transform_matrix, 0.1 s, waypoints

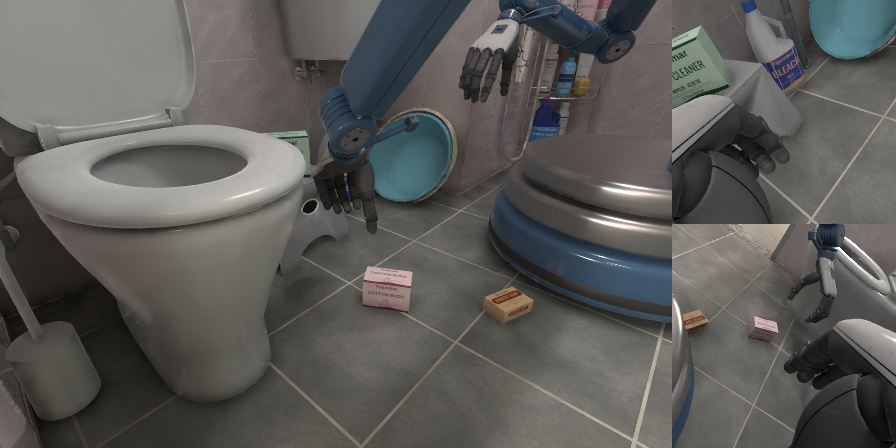R 375 40 428, -1 1 -100, 0 100 1, 136, tips 21 -16 175, 30 148 177, 6 149 178, -18 150 173, -40 147 146. L 397 602 227, -10 -20 -98, -88 48 0, 94, tips 21 -9 177, 30 -124 178, 6 -124 178, -18 -125 172, -39 -128 155. Camera -80 1160 574, 63 -63 -45, -71 -70 -2
right matrix: -1.000 -0.002 -0.005 0.375 -0.002 1.000 0.009 0.040 0.005 0.009 -1.000 0.428; gripper: 0.136; thumb: 0.021 -0.016 0.175; index: 0.030 0.148 0.177; middle: 0.006 0.149 0.178; ring: -0.018 0.150 0.173; little: -0.040 0.147 0.146
left matrix: -0.464 -0.880 -0.103 0.397 -0.858 0.475 -0.197 0.602 0.222 -0.003 -0.975 0.227; gripper: 0.094; thumb: 0.021 -0.009 0.177; index: 0.030 -0.124 0.178; middle: 0.006 -0.124 0.178; ring: -0.018 -0.125 0.172; little: -0.039 -0.128 0.155

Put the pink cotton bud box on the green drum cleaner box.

right matrix: -1.000 0.005 -0.007 0.375 0.004 1.000 0.007 0.040 0.007 0.007 -1.000 0.428; thumb: 0.021 -0.015 0.175
left matrix: -0.651 -0.754 -0.091 0.367 -0.747 0.657 -0.099 0.609 0.134 0.003 -0.991 0.199; thumb: 0.021 -0.008 0.177; index: 0.030 -0.125 0.178; little: -0.039 -0.127 0.155
